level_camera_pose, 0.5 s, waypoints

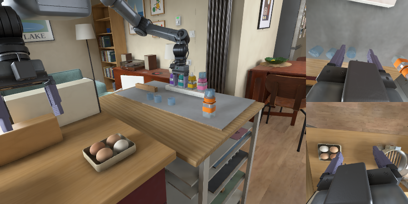R -274 157 351, 23 94 -25, -55 -9 -83, 94. L 149 316 1053, 0 100 0, 66 0 -75, 69. Base. Camera 436, -3 37 93, 100 7 0
R431539338523594475445491417094 L537579513500600500566500425069 B500500500

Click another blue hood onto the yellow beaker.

L522591505500600500569500427069
